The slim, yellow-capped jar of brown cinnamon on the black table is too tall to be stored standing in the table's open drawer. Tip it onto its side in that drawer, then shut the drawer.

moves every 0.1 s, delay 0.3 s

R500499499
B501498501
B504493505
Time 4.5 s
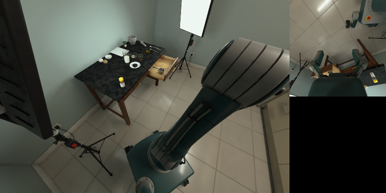C553 R594627337500600499411500453070

B507486509
R501499501 B511478514
B515471518
B519464523
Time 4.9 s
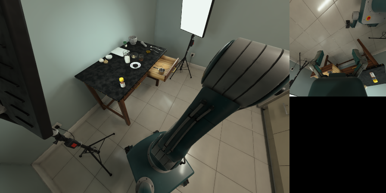C553 R595626337500600499411500453070

B521459526
B524455530
B527451533
B529447535
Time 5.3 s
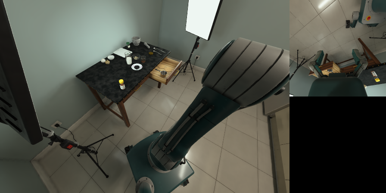C553 R595626337500600499411500453070

B531443538
B532441539
B533440540
B534439541
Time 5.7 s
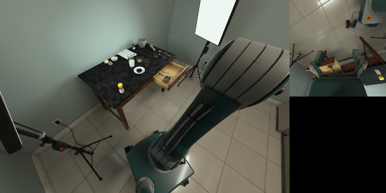C553 R595626337500600499411500453070

B534439540
B533440540
B532441540
B531444537
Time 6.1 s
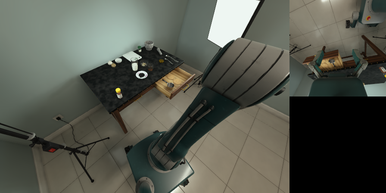C553 R594627337500600499411500453070

B529448534
B526452532
B523456530
B521460526
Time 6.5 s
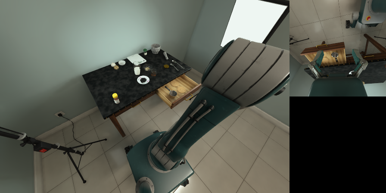C553 R594627337500600499411500453070

B518466522
B514473518
B510480513
B507487509
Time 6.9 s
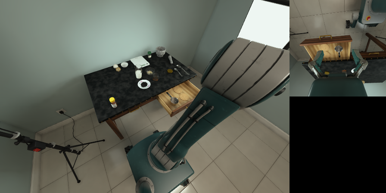C553 R594627337500600499411500453070

B504494505
hold
hold
hold
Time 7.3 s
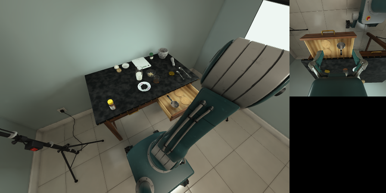C553 R593627336500600499412500453070

hold
R494500505501501500500
R485500511502503501500
R474500518503505502500
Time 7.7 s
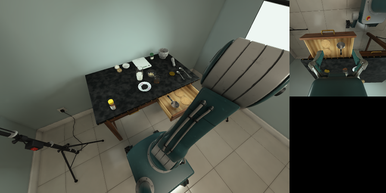C553 R594626337500600499411500453070

R464501525504507502500
R459501528505509502500
R456501529506509502500
R453501528506509502500
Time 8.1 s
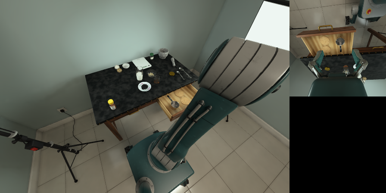C553 R586627343499600502409500459070

R452502528507510503500
R451502526507510503500
R451501524507510502500
R450501522507510502500
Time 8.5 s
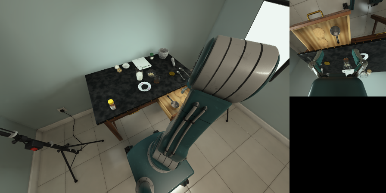C553 R566628356497599511404501472070

R449502520507510502500
R448502518507510501500
R448502515508511501500
R447501513508511501500
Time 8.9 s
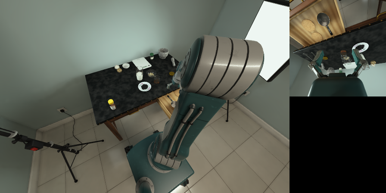C553 R545630367497598521401500487070

R447501510508511500500
R448502507507510500500
R451502505507510500500
R452502503507510500500
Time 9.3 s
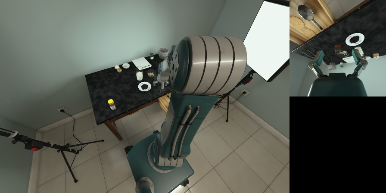C553 R525631373501595531400501501070

R453502500507509500500
R452501497507510500500
R449502494507511499500
R448502491507511498500
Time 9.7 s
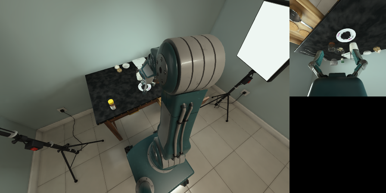C553 R500633376508591541402501518070

R448502489507511499500
R450502486506511499500
R450502483506510498500
R451502480506510497500
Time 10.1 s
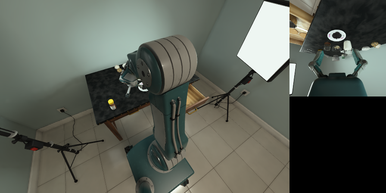C553 R478634373518586548406501534070

R452502478505510497500
R453502476505510498500
R455502474505510498500
R455502472505509497500
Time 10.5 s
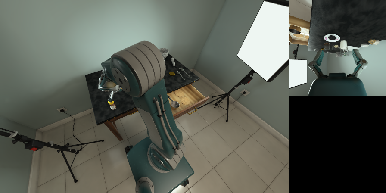C553 R455636366529580552412501548070

R457502471505509496500
R458504470504509496500
R458507470504510496500
R464514474505512495500
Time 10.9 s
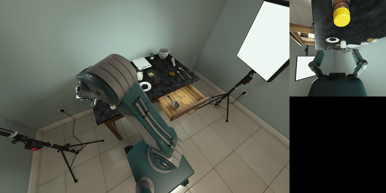C553 R434637354541574554420500560070

R474524480506513494500
R486527489505510495500
R498522498503506497500
R504513503501504499500
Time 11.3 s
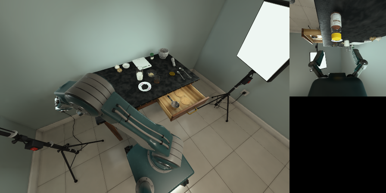C553 R417643342555566551432500573070

hold
R502499500500500500500
hold
hold
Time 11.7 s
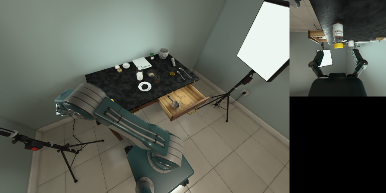C553 R416651341562562548439500579070

hold
hold
R502497500
R502496499
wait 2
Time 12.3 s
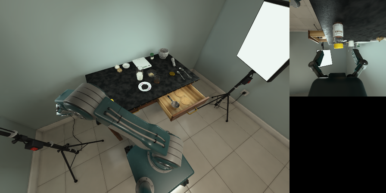C553 R416651341562562548439500579070

hold
R504502503
R509505506
R514510511
R518514514
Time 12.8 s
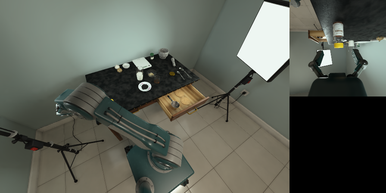C553 R416651341562562548439500579070

R521516516
R522515516
R521513516
R518510514
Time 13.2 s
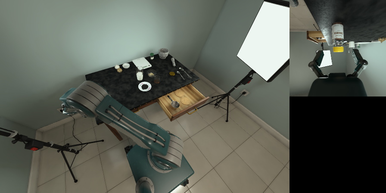C553 R421656346563562548439500579070

R515507511
R513505508501500500500
R510502506
R507501504
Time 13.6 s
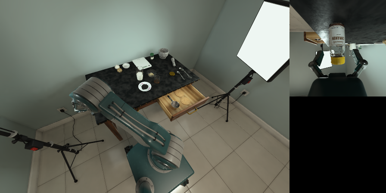C553 R430662353562562548439500579070

R504500502
hold
R501498500
R501498500500500500460
